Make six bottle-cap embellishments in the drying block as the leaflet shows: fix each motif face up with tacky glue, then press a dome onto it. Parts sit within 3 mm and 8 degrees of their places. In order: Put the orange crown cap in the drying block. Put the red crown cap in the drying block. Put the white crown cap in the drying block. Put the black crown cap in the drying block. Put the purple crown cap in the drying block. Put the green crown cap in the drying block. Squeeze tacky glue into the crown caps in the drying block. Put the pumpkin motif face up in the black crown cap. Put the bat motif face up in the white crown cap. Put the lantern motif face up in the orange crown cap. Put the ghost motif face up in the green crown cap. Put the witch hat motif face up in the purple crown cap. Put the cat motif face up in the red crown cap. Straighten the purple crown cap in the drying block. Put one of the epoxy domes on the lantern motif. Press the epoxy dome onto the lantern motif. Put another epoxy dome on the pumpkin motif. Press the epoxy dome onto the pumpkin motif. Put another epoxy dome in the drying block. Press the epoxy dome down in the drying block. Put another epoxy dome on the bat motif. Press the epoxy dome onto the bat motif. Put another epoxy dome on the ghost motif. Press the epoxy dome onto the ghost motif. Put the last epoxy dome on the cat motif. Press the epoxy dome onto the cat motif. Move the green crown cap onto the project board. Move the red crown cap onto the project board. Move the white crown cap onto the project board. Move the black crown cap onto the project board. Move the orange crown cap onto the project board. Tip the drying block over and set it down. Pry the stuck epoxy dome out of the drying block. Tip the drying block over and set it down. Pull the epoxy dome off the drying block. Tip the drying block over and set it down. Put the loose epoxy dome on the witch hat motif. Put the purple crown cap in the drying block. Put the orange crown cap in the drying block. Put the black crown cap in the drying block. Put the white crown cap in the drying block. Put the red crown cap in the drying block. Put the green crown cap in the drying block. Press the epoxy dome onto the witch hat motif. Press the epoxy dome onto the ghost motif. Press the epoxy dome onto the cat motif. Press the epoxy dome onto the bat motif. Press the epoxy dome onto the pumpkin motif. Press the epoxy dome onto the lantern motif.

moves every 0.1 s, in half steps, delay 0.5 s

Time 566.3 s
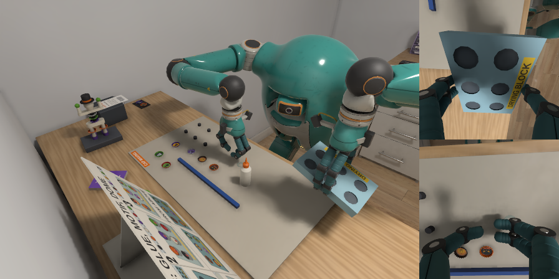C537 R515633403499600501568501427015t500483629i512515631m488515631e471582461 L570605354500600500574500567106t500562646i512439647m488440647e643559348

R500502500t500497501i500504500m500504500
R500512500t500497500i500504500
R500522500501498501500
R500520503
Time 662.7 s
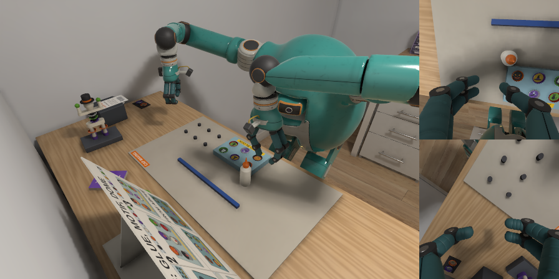C537 R459610467500600500486500401047t500467629i512532630m488532630e466565541 L538611377507599491429511570034t500526646i512475646m488475646e604548347

L550500443503490503500
L531500464501494501500
L514500483
hold
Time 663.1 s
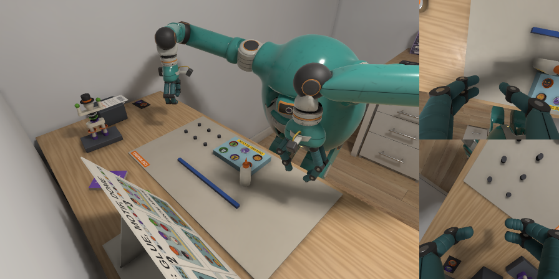C537 R459610467500600500486500401047t500467629i512532630m488532630e466565541 L555611358502600497422504562034t500526646i512475646m488475646e630554345

hold
hold
hold
hold
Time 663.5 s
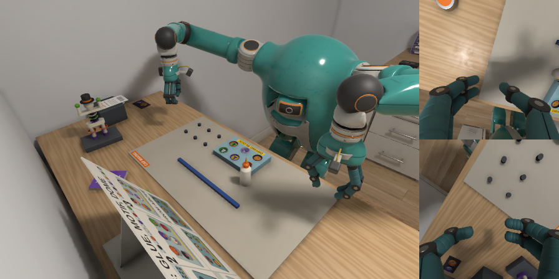C537 R459610467500600500486500401047t500467629i512532630m488532630e466565541 L565611347500600500418500557034t500526646i512475646m488475646e640556347

hold
hold
hold
hold
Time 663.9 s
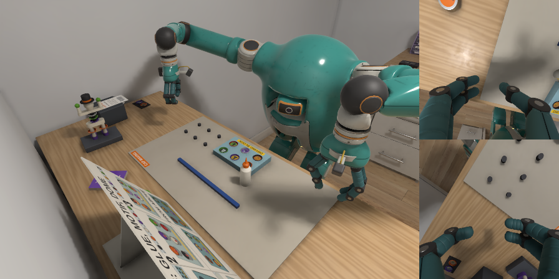C537 R459610467500600500486500401047t500467629i512532630m488532630e466565541 L565611347500600500418500557034t500526646i512475646m488475646e640556347

hold
hold
hold
hold
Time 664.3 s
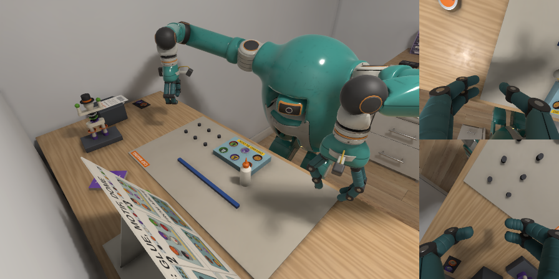C537 R459610467500600500486500401047t500467629i512532630m488532630e466565541 L565611347500600499418500557034t500526646i512475646m488475646e640556347

done
